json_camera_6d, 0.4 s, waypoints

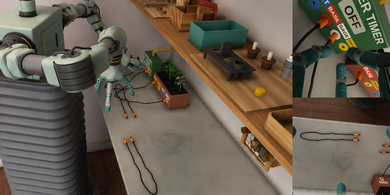R -131 -5 1095, -7 83 56, 12 -55 83, 142, tips 0 -82 147, 71 41 147, -71 41 147. L -49 -207 1863, 79 32 52, 54 -77 -35, 26, tips 0 19 146, 20 -14 148, -17 -10 147. Base. Camera 1765, 7 -83 -56
{"right": {"position": [-0.131, -0.005, 1.095], "rotation": [-0.990, -0.126, 0.058, 0.118, -0.546, 0.829], "gripper": 0.142, "thumb": [0.000, -0.082, 0.147], "index": [0.071, 0.041, 0.147], "middle": [-0.071, 0.041, 0.147]}, "left": {"position": [-0.049, -0.207, 1.863], "rotation": [-0.286, -0.556, 0.780, 0.542, -0.765, -0.347], "gripper": 0.026, "thumb": [0.000, 0.019, 0.146], "index": [0.020, -0.014, 0.148], "middle": [-0.017, -0.010, 0.147]}, "base": [0.000, 0.000, 0.000]}

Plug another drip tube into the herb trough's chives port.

{"right": {"position": [-0.131, -0.004, 1.095], "rotation": [-0.990, -0.126, 0.058, 0.118, -0.548, 0.828], "gripper": 0.142, "thumb": [0.000, -0.082, 0.147], "index": [0.071, 0.041, 0.147], "middle": [-0.071, 0.041, 0.147]}, "left": {"position": [-0.086, -0.168, 1.750], "rotation": [0.143, -0.537, 0.831, 0.756, -0.483, -0.442], "gripper": 0.023, "thumb": [0.000, 0.019, 0.146], "index": [0.017, -0.010, 0.147], "middle": [-0.017, -0.010, 0.147]}, "base": [0.000, 0.000, 0.000]}
